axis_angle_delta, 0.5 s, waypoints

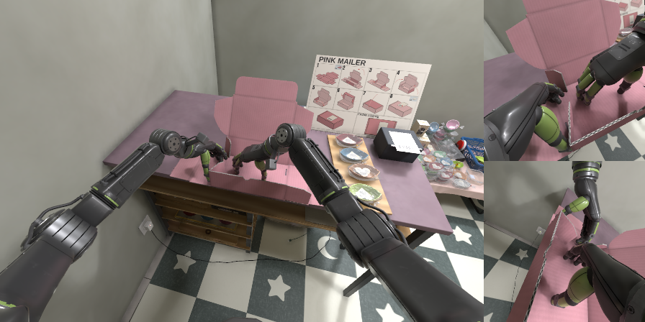R 566 0 816, 2 0 -100, 37 93 1, 85, tips 11 0 124, 21 94 125, 4 105 125, -13 95 121, -28 95 107. L 579 111 833, -12 -42 -90, -97 24 2, 85, tips 0 6 121, 20 -100 124, 4 -88 125, -12 -100 122, -28 -100 104. Base. Head 3 46. Camera 73 7 1369, 71 3 -70, 5 -100 0

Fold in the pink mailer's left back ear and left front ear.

right position: -0.4 0.0 -1.4; rotation: -0.21 0.97 0.14 1.0; gripper: 6.8; thumb: 0.9 1.0 0.1; index: 0.0 0.0 0.0; middle: 0.0 -1.4 0.1; ring: 0.0 0.0 0.0
left position: 0.2 -0.7 -0.3; rotation: -0.34 -0.53 0.78 1.7; gripper: 8.9; thumb: 1.5 0.1 0.1; index: 0.1 -0.7 -0.2; middle: 0.0 -0.3 0.0; ring: 0.0 0.0 0.0; little: 0.0 0.0 0.0
base: 0.0 0.0 0.1
